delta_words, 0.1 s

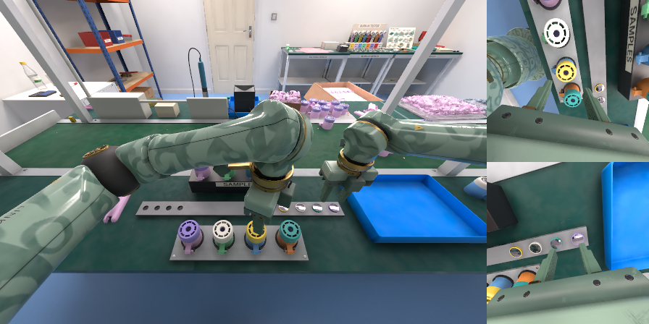R 257 387 279, 0 100 -2, 100 0 0, 43. L 46 327 187, 1 100 0, 43 -1 90, 60. Base. Head 0 42. Camera 456, 0 67 74, 100 0 0

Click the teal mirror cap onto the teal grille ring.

R left 25 down 16 tipaway 0 L left 57 down 4 ccw 7 tipleft 1 B500500500 E500500
